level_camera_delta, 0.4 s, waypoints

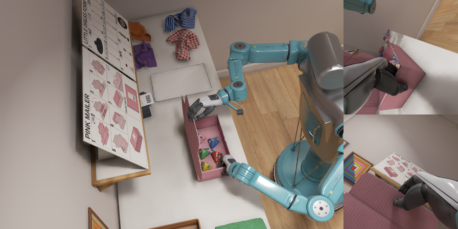R -51 1128 792, -70 61 -38, -62 -78 -11, 5, tips 16 35 125, 21 58 126, 4 52 126. L 60 1378 672, -38 92 0, 15 6 -99, 5, tips 15 -37 125, 21 -57 125, 4 -57 125. Base. Camera 2213, -10 80 59, 99 12 0

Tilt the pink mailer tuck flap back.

R527525504494500530495t501517493i499485493m500494496 L500500501500500500495t503479492i499513495m500506497 B500500500
